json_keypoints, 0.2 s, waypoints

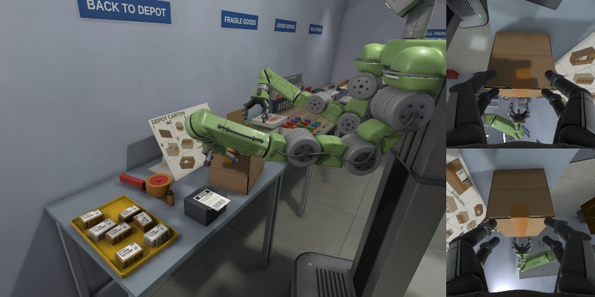R 537 -222 248, 12 70 -71, -99 17 0, 79, tips 18 -48 147, 18 48 147, -18 48 147, -18 -48 147. L 597 146 198, -12 -70 -71, 99 -16 0, 80, tips 19 48 147, 18 -48 147, -18 -47 147, -18 48 147. Base. Camera 392 976 614, 22 -88 -41, -97 -26 3
{"right": {"points": [523.2, -305.7, 333.1, 586.2, -230.2, 248.2, 488.2, -213.5, 248.6], "thumb": [18.2, -47.6, 146.8], "index": [18.4, 47.9, 147.0], "middle": [-18.4, 47.9, 146.7], "ring": [-18.4, -47.8, 146.9]}, "left": {"points": [611.0, 230.0, 282.7, 646.3, 138.3, 197.6, 547.8, 154.2, 198.1], "thumb": [18.6, 48.2, 146.9], "index": [18.4, -47.5, 146.5], "middle": [-18.4, -47.4, 146.6], "ring": [-18.4, 47.6, 146.7]}, "base": [0.0, 0.0, 0.000]}

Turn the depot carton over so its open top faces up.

{"right": {"points": [524.7, -300.2, 298.8, 588.1, -225.5, 213.2, 489.7, -208.0, 214.1], "thumb": [18.2, -47.8, 146.8], "index": [18.4, 48.2, 147.0], "middle": [-18.4, 48.3, 146.6], "ring": [-18.4, -48.1, 146.9]}, "left": {"points": [610.5, 224.3, 270.9, 646.1, 132.7, 185.7, 547.5, 148.4, 186.2], "thumb": [18.6, 48.4, 146.9], "index": [18.4, -47.8, 146.5], "middle": [-18.4, -47.7, 146.6], "ring": [-18.4, 47.9, 146.7]}, "base": [-0.3, -0.5, 0.000]}
